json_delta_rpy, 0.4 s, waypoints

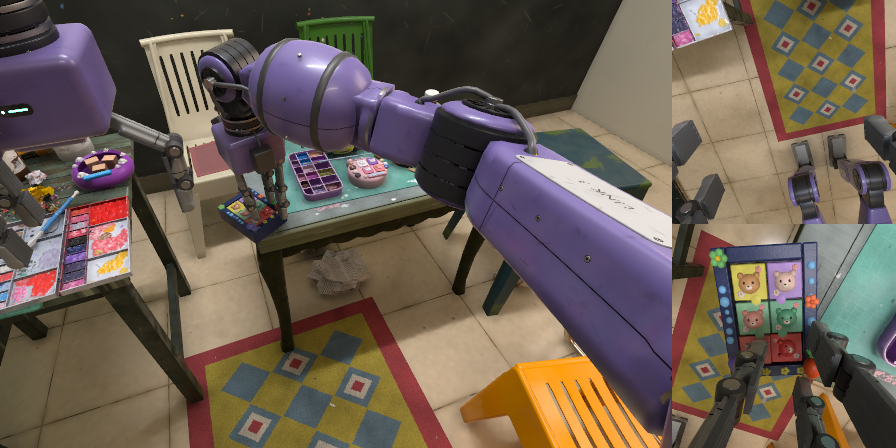R 804 -69 54, 0 -4 -100, 23 -97 4, 31. L 598 94 251, 0 0 -100, 0 -100 0, 128. Camera 289 -27 494, 67 -24 -70, -33 -94 0

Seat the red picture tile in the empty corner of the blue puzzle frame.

{"right": {"position": {"x": 5.8, "y": -10.5, "z": 0.7}}}
